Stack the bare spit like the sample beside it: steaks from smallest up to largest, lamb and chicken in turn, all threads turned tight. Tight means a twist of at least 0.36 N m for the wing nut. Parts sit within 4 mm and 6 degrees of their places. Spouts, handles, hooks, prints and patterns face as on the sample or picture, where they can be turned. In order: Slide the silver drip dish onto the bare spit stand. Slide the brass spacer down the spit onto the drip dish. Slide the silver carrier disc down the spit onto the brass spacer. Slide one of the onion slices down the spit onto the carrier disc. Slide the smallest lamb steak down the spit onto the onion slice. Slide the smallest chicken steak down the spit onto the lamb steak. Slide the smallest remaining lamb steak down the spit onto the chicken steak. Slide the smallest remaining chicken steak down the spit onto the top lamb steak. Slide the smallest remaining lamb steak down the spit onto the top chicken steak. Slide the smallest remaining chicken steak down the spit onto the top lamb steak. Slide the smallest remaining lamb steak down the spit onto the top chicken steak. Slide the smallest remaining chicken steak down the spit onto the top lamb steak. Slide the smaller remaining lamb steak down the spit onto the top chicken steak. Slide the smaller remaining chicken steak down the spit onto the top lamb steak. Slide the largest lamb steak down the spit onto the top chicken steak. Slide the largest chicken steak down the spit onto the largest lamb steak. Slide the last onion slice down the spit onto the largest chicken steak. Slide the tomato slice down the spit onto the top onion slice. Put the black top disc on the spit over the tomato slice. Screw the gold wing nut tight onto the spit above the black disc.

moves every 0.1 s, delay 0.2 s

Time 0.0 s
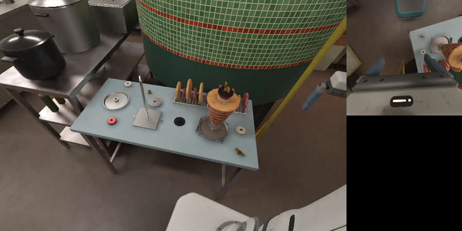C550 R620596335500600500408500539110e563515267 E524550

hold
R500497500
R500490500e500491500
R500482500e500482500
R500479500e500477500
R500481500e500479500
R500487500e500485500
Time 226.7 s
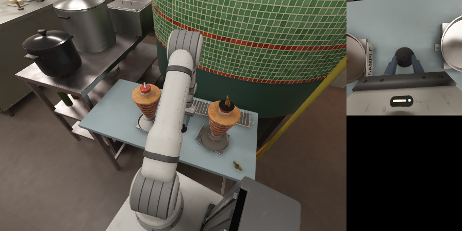C550 R514695395487593465406499534040e511562368 E439550

R499506499
hold
R500501500
hold
hold
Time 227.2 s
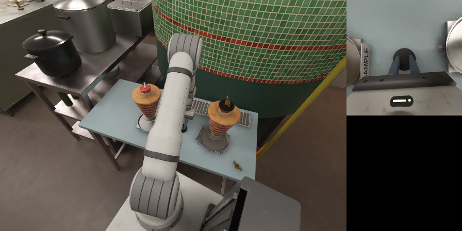C550 R514697394487593465406499534025e511564370 E439550

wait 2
R500487500
R500471500
R499453500
R497443499
R494437500
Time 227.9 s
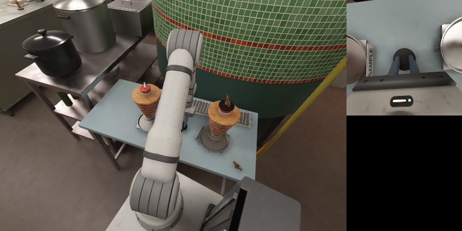C550 R514687394487593465406499534025e510556365 E439550

R491437500
R487437501
R483439501
R479440501
R475442502499501500500
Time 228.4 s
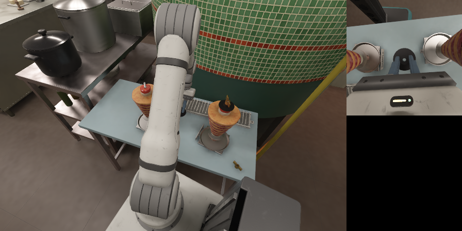C550 R508654394487593465406499534025e503537348 E439550

R470444504499504500500
R465447505500507500500
R460451508500508501500
R456457510500509501500
R450468515499508500500
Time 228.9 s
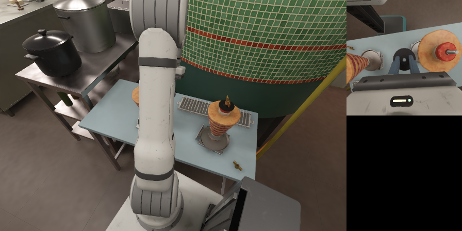C550 R491625397484593466409500541025e494527336 E439550

R448479518500506500500
R457496517500503501500
R470508512
R486509507
hold
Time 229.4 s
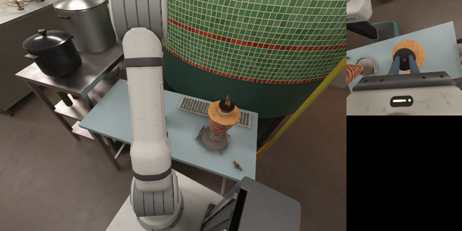C550 R468617404481592467413500549025e486528338 E439550

hold
hold
R500503500
R499507500
R500511499
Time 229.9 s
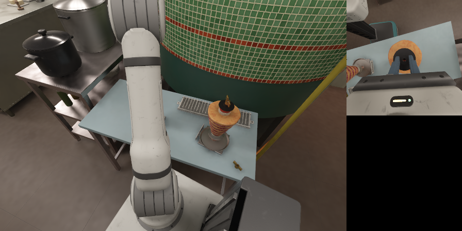C550 R467618405481593467413499549025e486529339 E439550

R500512500
R500514500
R500515500500500500511
R500510500
R500504500
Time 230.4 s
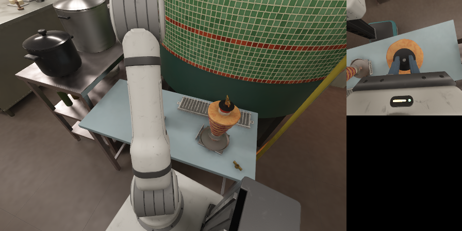C550 R467625404481592467413499549025e486530341 E439550

hold
hold
hold
R502490503
R506478505
R515468500
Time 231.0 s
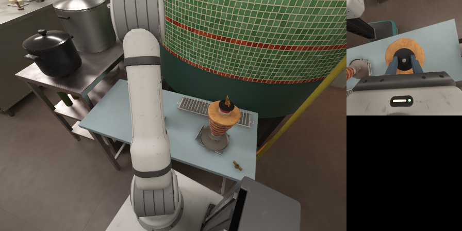C550 R467626405481592467413499549036e486530342 E439550

R525464491
R537464479501500499500
R546469470502498499500
R551477465504496499500
R553486463506494499500
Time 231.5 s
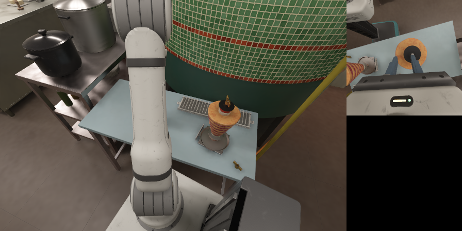C550 R480609400481593468413499549036e492523329 E439550

R554495462508492498500
R554501462509492497500
R554508462509492498500
R554514463509491498500
R553520464510491497500
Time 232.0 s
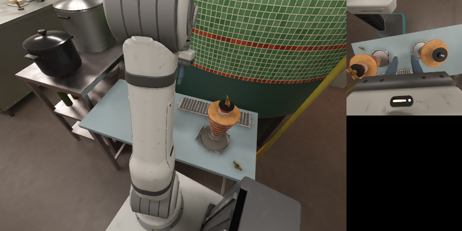C550 R508605381486597480408495538036e496515307 E439550

R551524465510491497500
R550528466509492497500
R549531467509492497500
R547535468509491497500
R546538469509491498500
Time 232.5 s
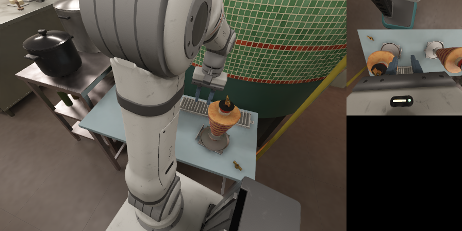C550 R535617362491600496403492523036e498514296 E439550

R545541471509492498500
R543543472510492497500
R540546473510492497500
R539548474509492497500
R537550477509492497500
